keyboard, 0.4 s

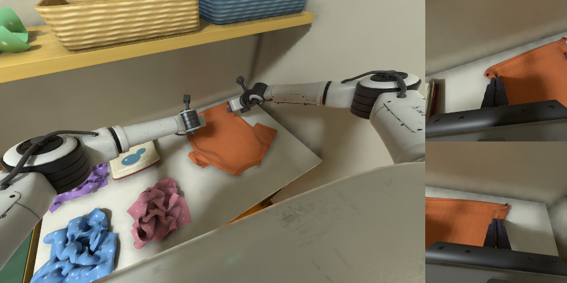R 93 501 610, -31 76 57, 88 0 47, 3. L -122 501 491, -19 74 65, 96 0 28, 3. Base. Head -20 52. Camera 1312, 0 79 61, 100 0 0

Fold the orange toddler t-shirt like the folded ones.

R> a2 r48 w5 i5 j3 x2 L> a3 r48 w5 i5 j1 x3
